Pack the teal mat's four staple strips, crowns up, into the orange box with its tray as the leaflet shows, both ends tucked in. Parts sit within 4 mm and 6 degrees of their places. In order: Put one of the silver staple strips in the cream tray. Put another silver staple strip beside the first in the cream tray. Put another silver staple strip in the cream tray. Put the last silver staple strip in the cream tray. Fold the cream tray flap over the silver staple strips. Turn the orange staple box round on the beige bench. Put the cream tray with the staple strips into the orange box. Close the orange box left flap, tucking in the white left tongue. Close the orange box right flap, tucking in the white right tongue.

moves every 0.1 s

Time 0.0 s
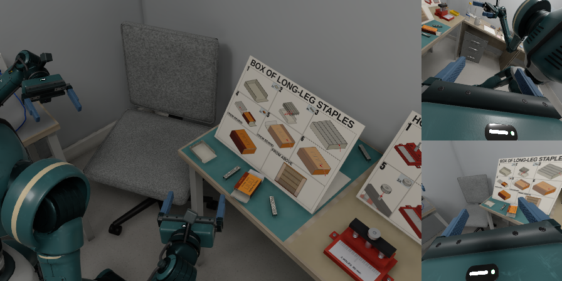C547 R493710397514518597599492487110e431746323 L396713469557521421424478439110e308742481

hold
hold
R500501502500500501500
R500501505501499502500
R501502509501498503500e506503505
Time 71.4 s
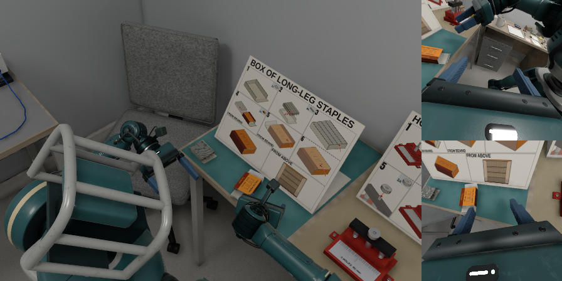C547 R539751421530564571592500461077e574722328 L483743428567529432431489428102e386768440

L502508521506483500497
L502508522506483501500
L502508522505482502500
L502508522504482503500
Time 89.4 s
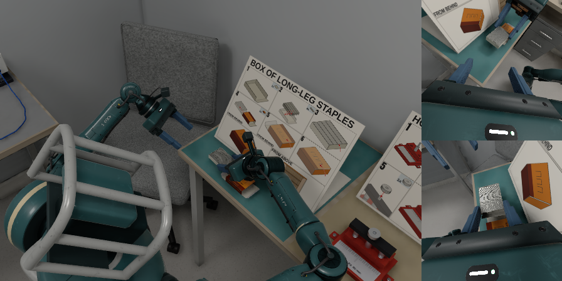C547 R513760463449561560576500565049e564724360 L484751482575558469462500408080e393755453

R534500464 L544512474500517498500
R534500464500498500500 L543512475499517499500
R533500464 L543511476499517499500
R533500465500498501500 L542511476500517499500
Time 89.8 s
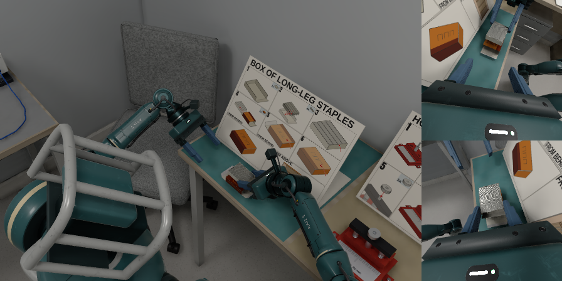C547 R526760449448561559575500566049e571726342 L501756472567557452442500419080e411754454

R532500466e509498463 L539511477500516499500
R529505469499499500500e506499469 L533509481499512499500
R523510475 L523506487499508499500
R515514484500499500500 L512503494500504500500
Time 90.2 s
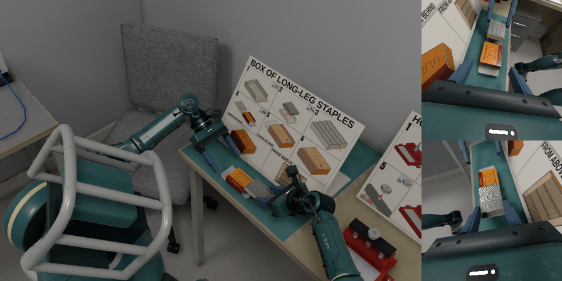C547 R540763435447562558574500567049e574726328 L516760464556555439427500432080e427751452

R509514491
R504509496
hold
R500500500
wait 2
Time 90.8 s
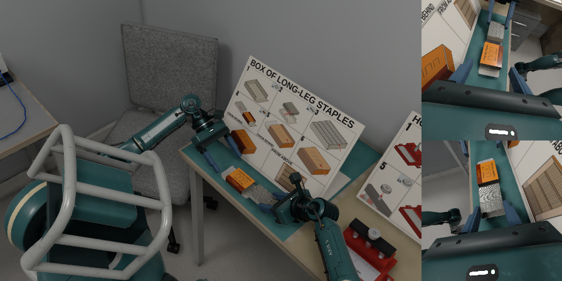C547 R541766434446561558574500568049e574728326 L516760464556556439427500432080e428750452

hold
hold
R499500501
hold
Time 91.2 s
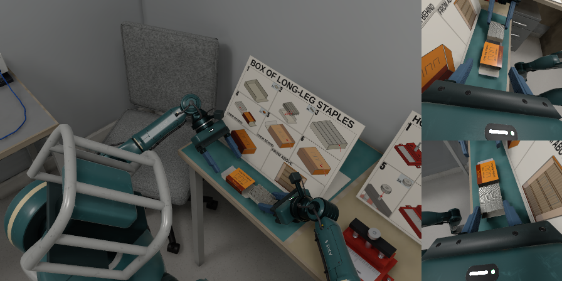C547 R541766434446561558574500568049e574728326 L516760464556556439427500432080e428750452

hold
hold
L506508493500501500493
L512516486500501499486
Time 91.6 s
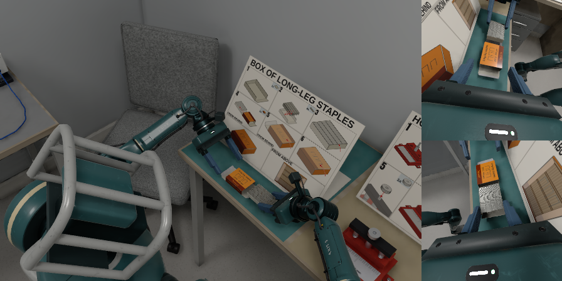C547 R541766434446561558574500568049e574728326 L518762462556556439426500433072e429750452

L514519483
L512515486
L507509491
hold
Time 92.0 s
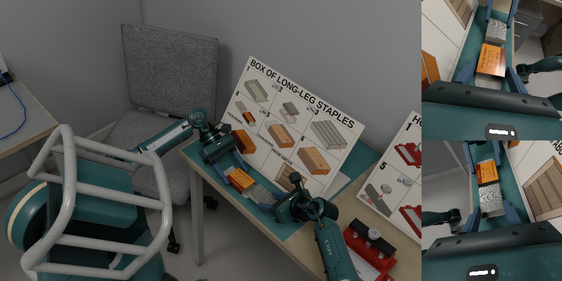C547 R541766434446561558574500568049e574728326 L522767457556555438426500433066e431754449

L500500501
L500500501
hold
hold
L500500500500500500483
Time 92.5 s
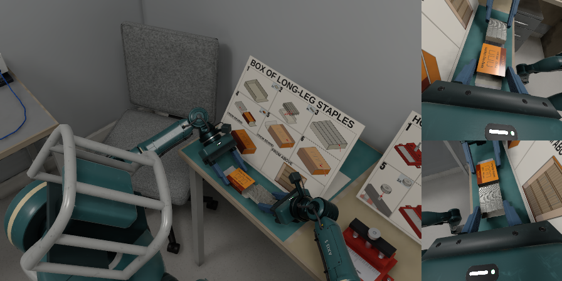C547 R541766434446561558574500568049e574728326 L522767457556556439426500433066e431754449

hold
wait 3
L500500500500500500493
L500500500500500501504
hold
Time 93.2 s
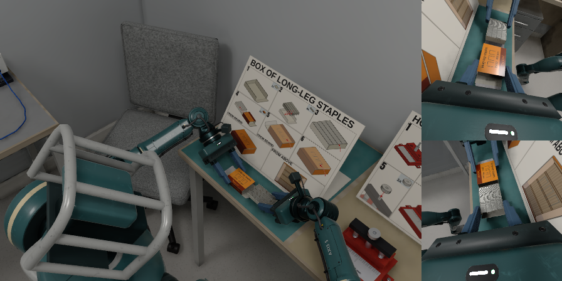C547 R541766434446561558574500568049e574728326 L522767457556556439426500433055e431754449

hold
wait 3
R497503502
R495506504
R494507505
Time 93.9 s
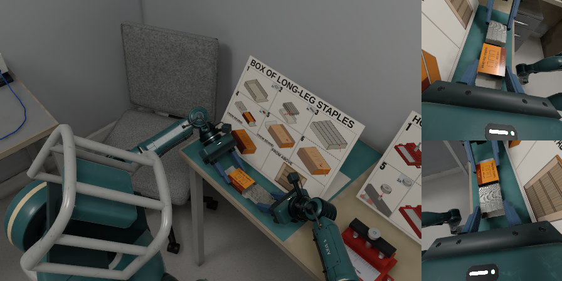C547 R540767435446561558573500568049e573729327 L522767457556556439426500433055e431754449

R496505505
R497503503
hold
R500500500
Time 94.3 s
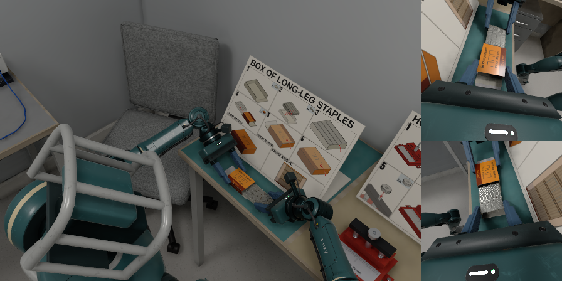C547 R538769436446561558574500568049e573729329 L522767457556556439426500433055e431754449

hold
hold
R499500502
R497500503
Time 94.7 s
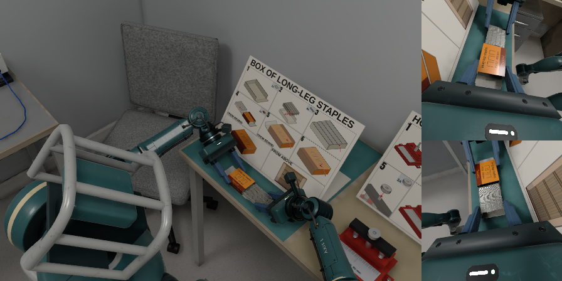C547 R538769436446561558574500568049e573730329 L522767457556556439426500433055e431754449

R496500504
R497500504
hold
hold
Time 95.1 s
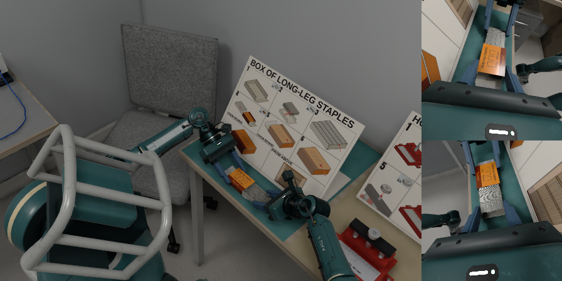C547 R537769438446561558574500568049e573730330 L522767457556556439426500433055e431754449

hold
hold
hold
R496500504
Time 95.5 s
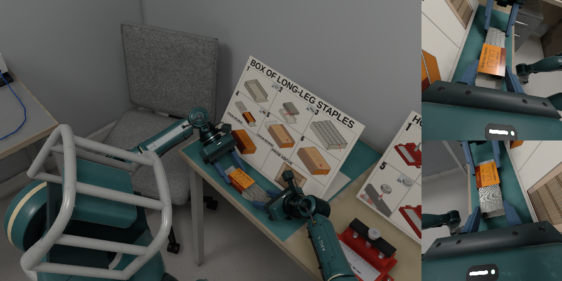C547 R537769438446561558574500568049e573730330 L522767457556556439426500433055e431754449

R492500508
R490500510
R491500510
R491500510
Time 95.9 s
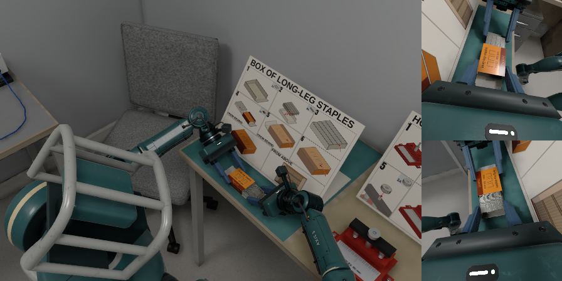C547 R533769441446561558573500568049e572730334 L522767457556556439426500433055e431754449

R492500510
R493500509
R495500507
R497500503
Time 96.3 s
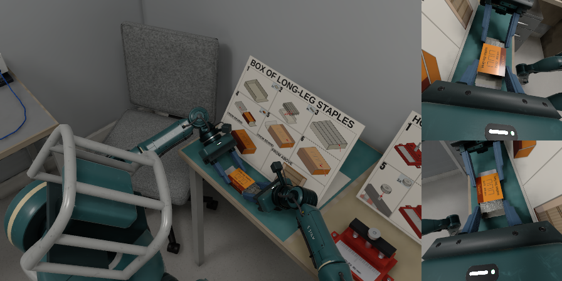C547 R530769445446561558573500568049e571730338 L522767457556556439426500433055e431754449

R499501501500500500515
hold
R500500500
hold
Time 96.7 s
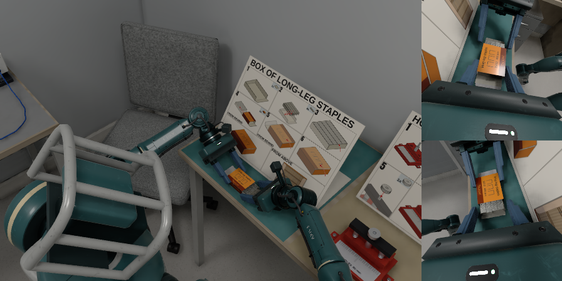C547 R530769445446561558573500568064e571730339 L522767457556556439426500433055e431754449

R501500499499500499500
R505498494497500497500
R509497489494500495495
R511497488490500492500
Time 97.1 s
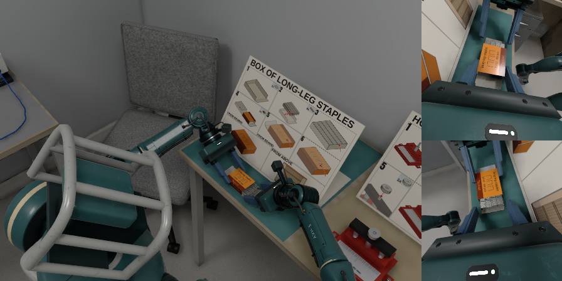C547 R533768442450568554574500568059e572728338 L522767457556556439426500433055e431754449

R509499490487500489490
R505500494486500488500e499475514
R503501496486500488493
R503501497486500488500
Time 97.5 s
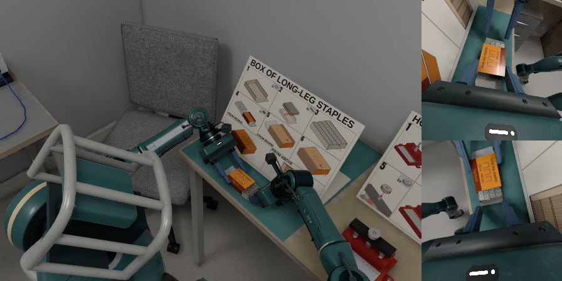C547 R535768440464585538574501568045e571718343 L522767457556556439426500433055e431754449

R502501498486500487493
R502501498486500487500
R502501498486500488492
R502501498487499488500
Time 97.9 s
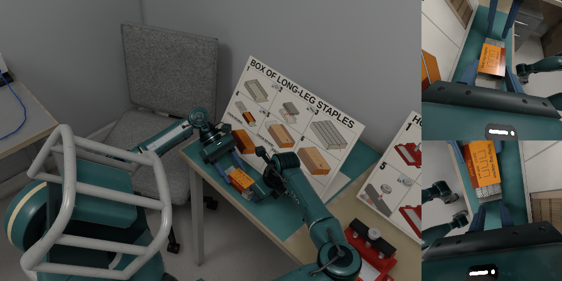C547 R536769439481596520574501568030e567711354 L522767457556556439426500433055e431754449

R501501498487499488496
R501500498489500490500
R501500499492500492500
R501500499495500496500
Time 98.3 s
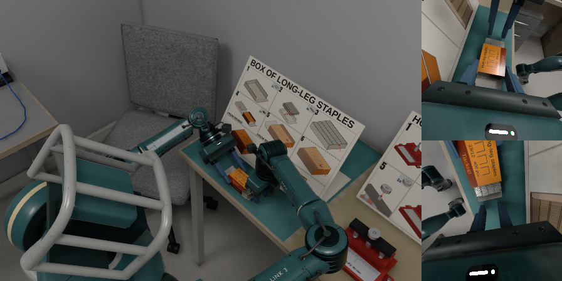C547 R537769438495600506573500568026e562707362 L522767457556556439426500433055e431754449

hold
hold
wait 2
R498504503500500499500
R495507506
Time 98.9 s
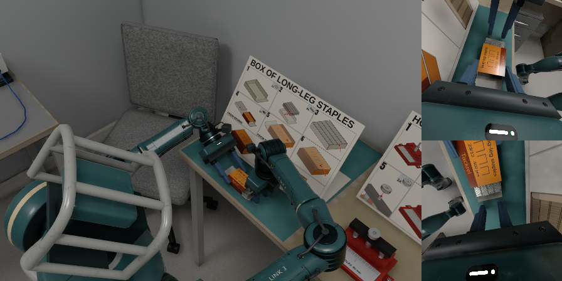C547 R537769438495600505573500568026e561707364 L522767457556556439426500433055e431754449

R492506510501501500500
R491502511502500501500
R492500510503499503500
R495500507504498504500
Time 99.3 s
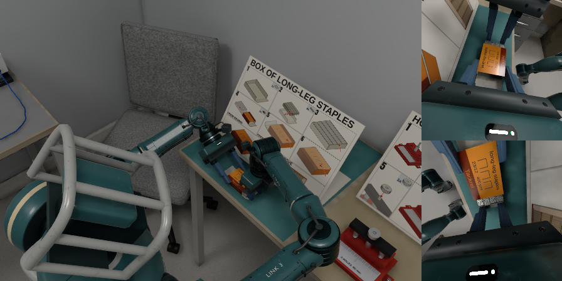C547 R533771442495600506573500568026e559708367 L522767457556556439426500433055e431754449

R497500504506495506500
R497499503507494507500
R498499503507495507500
R499500503505496505500
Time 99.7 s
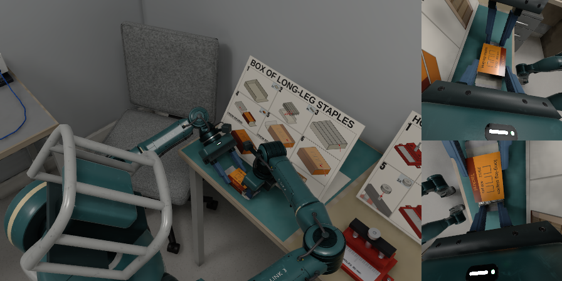C547 R532771444484597515568500573026e562711363 L522767457556556439426500433055e431754449

R497499504503497503500
R496500504
hold
hold
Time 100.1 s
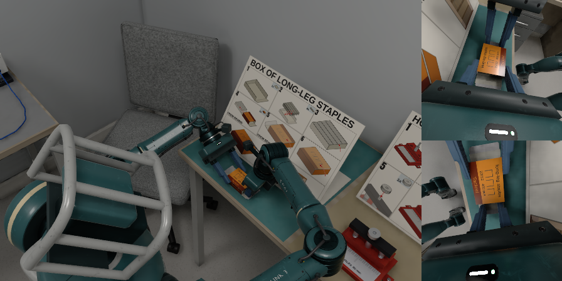C547 R531771445481597517566500575026e562712363 L522767457556556439426500433055e431754449

R499500501500503500500
R499500501500507500500
R498500500500510500500
R498500500500512500500
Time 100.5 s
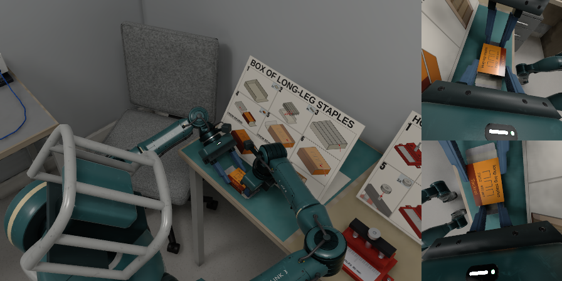C547 R530771445482597518571500570026e562712363 L522767457556556439426500433055e431754449

R499500500500511500500
R500499500501508500500
R500499500
hold
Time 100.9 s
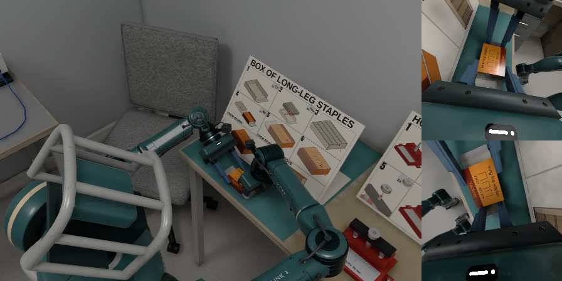C547 R530771445485597521580500559026e563711362 L522767457556556439426500433055e431754449

hold
R502498497502499503507 L500500500500500500510
R504495495506499505519 L499500501501500500513
R504494496509498507500 L495496505504500503500
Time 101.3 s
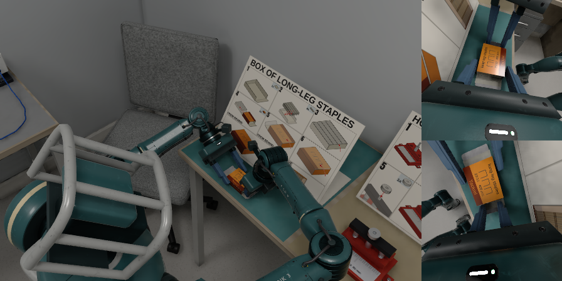C547 R531770444481595525580500560026e565712359 L522767457556556439426500433066e431754449

R502494499511497509531 L491493510507500506500
R501494500513496511500e511511477 L490494512509500509496
R500494500514496511536 L491498510511500511492
R499495501514497510500 L493500508513500511500e504488505
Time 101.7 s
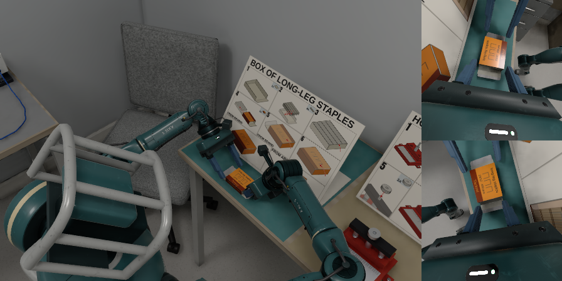C547 R531767444466585540577501564050e570716349 L518765462548570447426500432060e430748452

R499496502513497511526 L493501508514501511496
R498497503513497511500 L494501507513501512500
R497498504513498511500 L494502507513500512495
R494501507513499511500 L495502506513500512500
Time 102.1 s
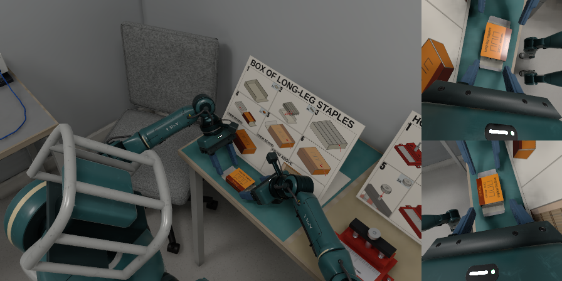C547 R530765445451569553574500567076e571725341 L515766465534586463426500433051e432743454

R492504510511500510500 L495502506513500512495
R490508511508500507500 L495501505513500511500
R490509511 L495501505513500511496
R494506507502500501500 L495501505512500511500
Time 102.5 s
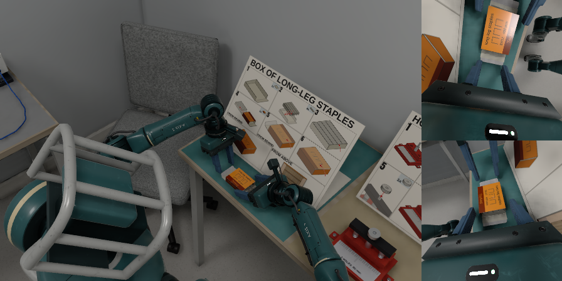C547 R526768450444557561574500568076e570732342 L513767467519596481426501433042e435738455

L495502505511500511500e508484502
L496501505509500509500
L497500504507500506500
hold
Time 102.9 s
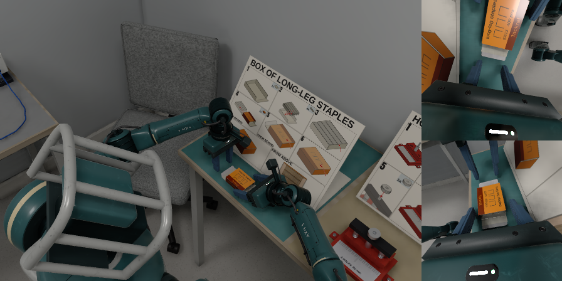C547 R526768450444556562574499567076e569733342 L512767469506600493426500432042e438733455

L500500500501500501497
L500500500500500500497
hold
hold
hold
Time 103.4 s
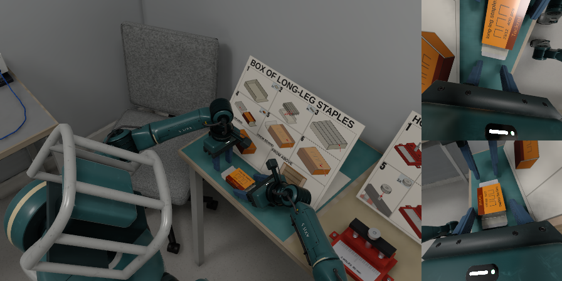C547 R526768450444556561574500567076e569733342 L512767469505600495426500432039e438733455

R498501502500500500489 L501504499501501501500
R496502503500500500474 L501508499501501502500
L502509498501500502500
R499501501 L501508498502500501500
